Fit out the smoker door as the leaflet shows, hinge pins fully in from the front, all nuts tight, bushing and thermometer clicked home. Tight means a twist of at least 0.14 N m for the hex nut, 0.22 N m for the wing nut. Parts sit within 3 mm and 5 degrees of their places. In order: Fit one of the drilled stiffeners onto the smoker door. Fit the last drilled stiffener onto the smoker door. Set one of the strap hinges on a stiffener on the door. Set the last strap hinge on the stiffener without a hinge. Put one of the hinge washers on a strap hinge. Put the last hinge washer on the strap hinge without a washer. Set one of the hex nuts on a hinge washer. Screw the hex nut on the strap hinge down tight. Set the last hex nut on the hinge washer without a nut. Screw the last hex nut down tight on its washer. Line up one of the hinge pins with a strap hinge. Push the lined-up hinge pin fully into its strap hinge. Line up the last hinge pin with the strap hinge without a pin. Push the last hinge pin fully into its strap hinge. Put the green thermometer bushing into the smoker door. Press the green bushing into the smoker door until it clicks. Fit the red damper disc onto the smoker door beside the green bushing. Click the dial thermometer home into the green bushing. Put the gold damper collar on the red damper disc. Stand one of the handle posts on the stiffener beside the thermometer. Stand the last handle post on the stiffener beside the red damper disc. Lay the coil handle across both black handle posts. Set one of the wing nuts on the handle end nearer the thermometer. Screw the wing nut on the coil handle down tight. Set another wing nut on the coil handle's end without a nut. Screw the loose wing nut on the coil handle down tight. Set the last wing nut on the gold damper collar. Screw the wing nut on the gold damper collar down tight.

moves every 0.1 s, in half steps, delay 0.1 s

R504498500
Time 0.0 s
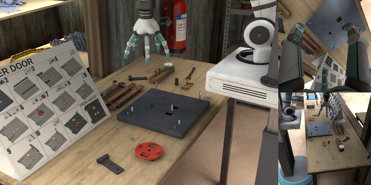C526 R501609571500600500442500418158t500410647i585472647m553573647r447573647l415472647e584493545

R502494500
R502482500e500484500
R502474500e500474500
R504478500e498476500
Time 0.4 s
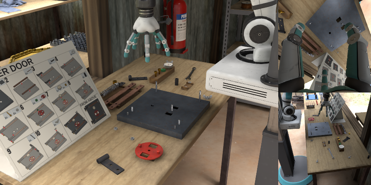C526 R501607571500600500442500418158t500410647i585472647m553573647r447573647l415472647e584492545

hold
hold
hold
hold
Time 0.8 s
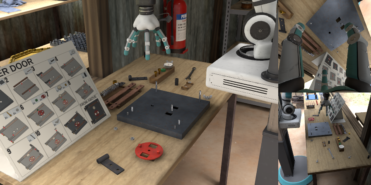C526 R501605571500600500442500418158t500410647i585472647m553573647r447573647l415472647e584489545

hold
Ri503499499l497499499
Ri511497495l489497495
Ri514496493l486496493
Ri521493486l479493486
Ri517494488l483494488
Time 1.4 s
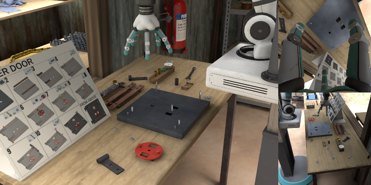C526 R501605571500600500442500418158t500410647i596469642m553573647r447573647l404469642e584489545

hold
Ri507498494l493498494
hold
R502500502t500501500
R487528513500526500500t500504500m498497500r502497500
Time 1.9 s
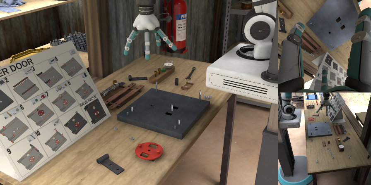C526 R501605571500600500442500418158t500410647i611464631m553573647r447573647l389464631e584489545

R467566531500562500500t500507500m496494500r504494500
R454592542500580500500t500510500m494492500r506492500
R450598544500586502500t500511500m494491500r506491500
R452596542500586502500t500509500m494491500r506491500
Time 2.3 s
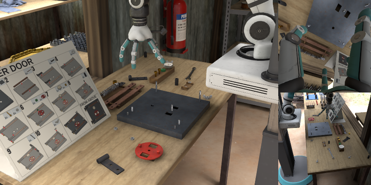C526 R493620577501600500412501452146t500419647i611464631m548566647r452566647l389464631e572493550

R454594542502586502500t500506500m494491500r506491500
R454592540502584502500t500505500m493491500r507491500
R454592540500584502500t500505500m493491500r507491500
R461580535500572502500t500506500m493491500r507491500
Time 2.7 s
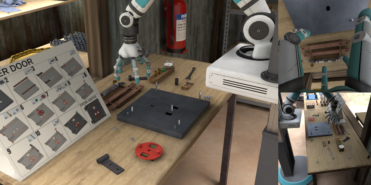C526 R483641586500600500401501514122t500428647i611464631m540555647r460555647l389464631e553505558

R470562527502556502500t500507500m493491500r507491500
R480544518502538502500t500508500m493491500r507491500
R491532511500524502500t500509500m493491500r507491500
R497518506500512502500t500509500m493491500r507491500
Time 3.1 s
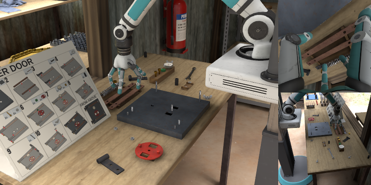C526 R476654591500600500414500550099t500437647i611464631m532544647r468544647l389464631e542517564

Rt500508500m493490500r507490500
Rt500508500m493490500r507490500
Rt500509500m493490500r507490500
Rt500511500m493490500r507490500
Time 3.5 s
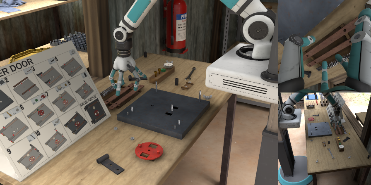C526 R476656592500600500415500553074t500447647i611464631m524533647r476533647l389464631e541519565

Rt500511500m493490500r507490500
Rt500511499m493490499r507490499
Rt500511499m496495499r504495499
Rt500512500m497496500r503496500
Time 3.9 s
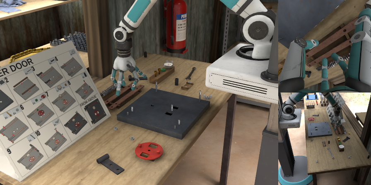C526 R476656592500600500415500553047t500461647i611464631m516522647r484522647l389464631e541519565

R504496500t500512500m499498500r501498500
Rt500507500
Rt500513494i500500499m492489494r508489494l500500499
R504498500t500501500i502499498m500499500r501500500l498499498
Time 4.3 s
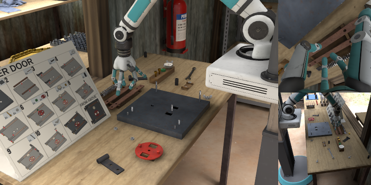C526 R476656592500600500415500553034t500473646i611464631m514520647r486520647l389464631e541518565

Rt500502499i502499498m498498499r502498499
Rt500494503m503505502r496505502
Rt500500501
Rt500507497i500500499m497495497r503495497l501500500
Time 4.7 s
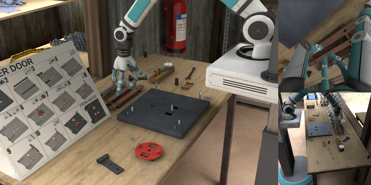C526 R476656592500600500415500553030t500475646i611464631m512517646r487518646l388464630e541518565

Rt500518491i498501502m491487492r510486492l503501503
Rt500520488i494502505m488484489r512483489l506502506
Rt500493504i504499496m504506503r496506503l496499496
Ri504499496l496499496
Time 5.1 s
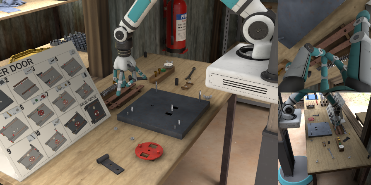C526 R476656592500600500415500553001t500492637i607465635m506506639r494506639l393465634e541518565

R504506500t500485509i506498495r493513507l494498495
R504530502500498498500m504506503
R504550502
R504550500500498500500
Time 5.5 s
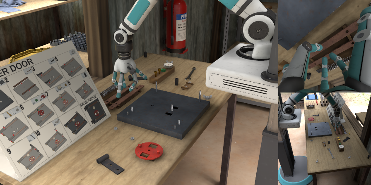C526 R476660592501600500415501552031t500476647i613463629m514519646r486519646l387463629e540520565

R504538500
R504526500
R502516500
R502506500
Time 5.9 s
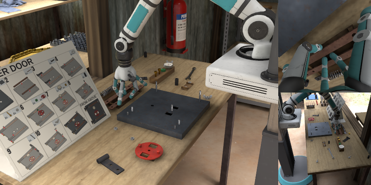C526 R477668592501600500414501552032t500476647i613463629m514519646r486519646l387463629e536526567

hold
hold
Rt500503500m499498500r501498500
Rt500506500m497496500r503496500
hold
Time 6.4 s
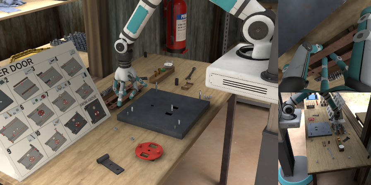C526 R477669592500600500415500552030t500477647i613463629m514519647r487519647l387463629e535526567

Rt500501499m497496500r503496500
Rt500507497i499500501m498496498r503496498l501500501
Rt500515492i497501503m494491494r506490494l504501504
Rt500522487i494502505m490486490r510485490l506502505
Rt500522486i493502506m490485489r509484489l507502506
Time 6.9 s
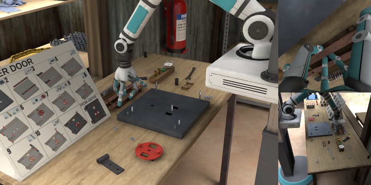C526 R477669592500600500415500552023t500480647i611464631m511516646r490516646l389464631e535526567

Rt500522487i494502505m492484490l506502505
Ri494502505m494484491r507483490l506502505
Ri494502505l506502505
Ri494502504m495484492r505483491l506502504
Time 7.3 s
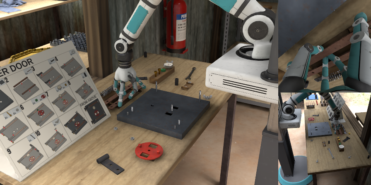C526 R477669592500600500415500552021t500481646i604466637m508516645r492516646l396466637e535526567

hold
R502494500
R502486500i496501502m496483491l504502502
R504474500i495502503r505483491l505502503
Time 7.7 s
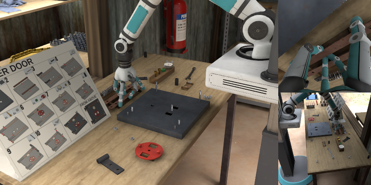C526 R476669592500600500415500552021t500481646i599468640m508516645r491516646l402468640e535526567

R504460500
R502442500i495502502m497483492r504483491l505502503
R502420500
R504418500i497501501r503482491
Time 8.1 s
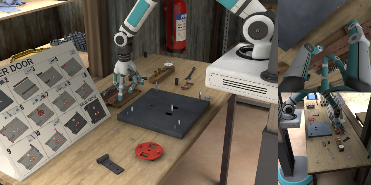C526 R476659592500600500415500552021t500480647i592470644m509515645r491515645l407470644e539521566

R504448500i497501501m497483491
hold
hold
hold
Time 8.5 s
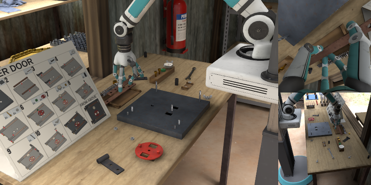C526 R477650592500600500415500552021t500480647i589471645m509515645r491515645l409471645e543515564

R502496500
Rm499483491r502482491l501500500
B498495501
B495484504
Rt500523486m499484492r501482491l501500500 B491470508
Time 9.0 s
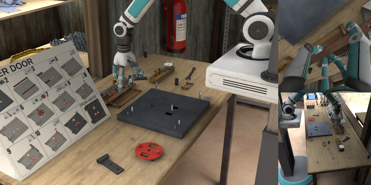C526 R477651592501600500414500552021t500480647i589471645m509514645r491515645l410471645e544515564

B488458511
B485450513
Rm500484493 B484447514
B485449513
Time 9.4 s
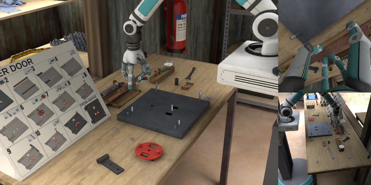C526 R489650599500600500413500549021t500480647i589471645m509514645r490514645l411471645e557515573

B487456511
Rm501483493r500483492 B490466509
B494479506
hold
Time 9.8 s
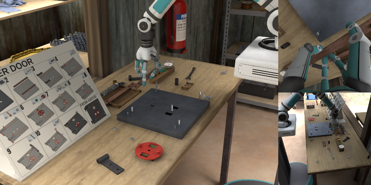C526 R503650607500600500411500546021t500480647i589471645m510515645r490514645l411471645e571516583

hold
hold
hold
hold
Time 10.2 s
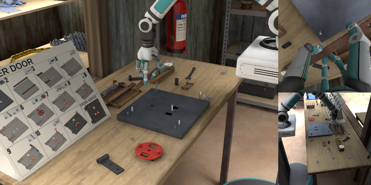C526 R503651607501600500411500546021t500480647i589471645m510514646r490514645l411471645e572516584

Rt500524485m501483492r499482492
hold
hold
R518474473
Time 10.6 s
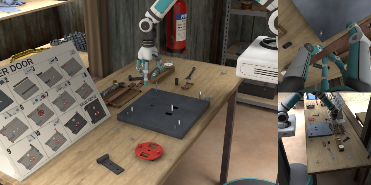C526 R503650608500600500411500546021t500480647i589471645m510514646r490514646l411471645e572515584

R537454445500502500500m502483493r498482492
R551462418
R560484405500502500500
R563496401500504500500
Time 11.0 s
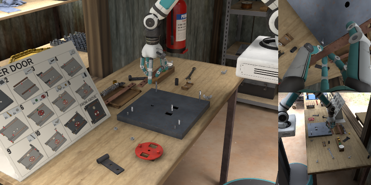C526 R510644597500600500412500547021t500480647i589471645m510514646r490514646l411471645e578508578

R563498399
R563498399498502500500
R563498399498502500500
R563498399498502500500
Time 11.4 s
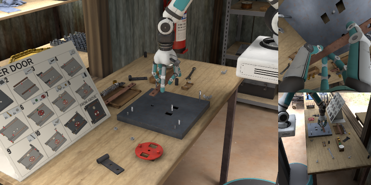C526 R523644575500600501413500548021t500480647i589471645m510514646r490514646l411471645e586501568

R561496399498502500500m503483493r497483493
R561496403498502500500
R556498410498502500500
R544508432498502500500
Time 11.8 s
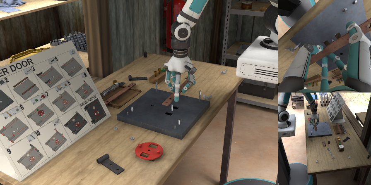C526 R536644553500600500413499550021t500480647i589471645m510514646r490514646l411471645e593497559

R528516454
R514524479
R504524494
R502516502
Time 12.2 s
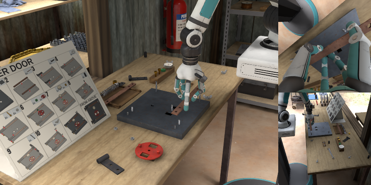C526 R543648542500600500414500551021t500480647i589471645m510514646r489514646l411471645e593497554

Rm504483493
hold
hold
hold
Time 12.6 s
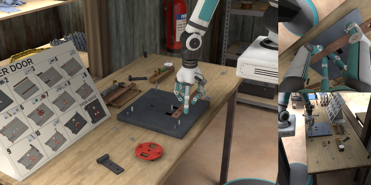C526 R543651542500600500414500551021t500479647i589471645m511514646r490514646l411471645e591498553

hold
hold
R502496502496504496500
R500496504493504493500t500525484r496483493
R500498502
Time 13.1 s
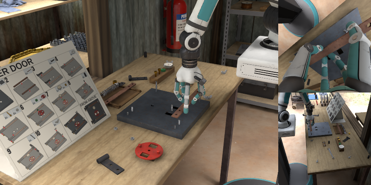C526 R543650542502600498415503552021t500479647i589471645m511514646r489514646l411471645e590498554

R502502500
R504502500
R504502500
R504504502
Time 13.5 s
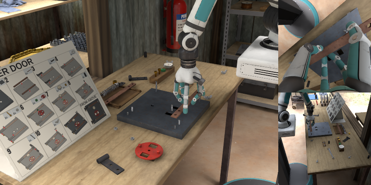C526 R542651542503600497415504552022t500480647i589471645m511514646r489514646l411471645e589499554

R502506502
R502506500
R502506500
Rm504484494
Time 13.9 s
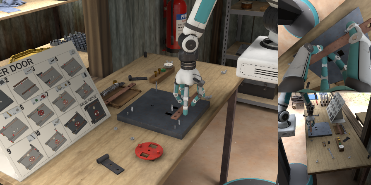C526 R542653542503600497415504552022t500480647i589471645m511514646r489514646l411471645e588500554

hold
hold
R502506500
R502512500
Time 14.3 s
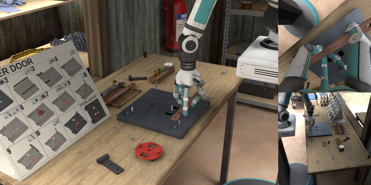C526 R542654542503600497415504552022t500480647i589471645m512514646r489514646l411471645e587500554

R502516502
R502514502
R504514500
R502512500
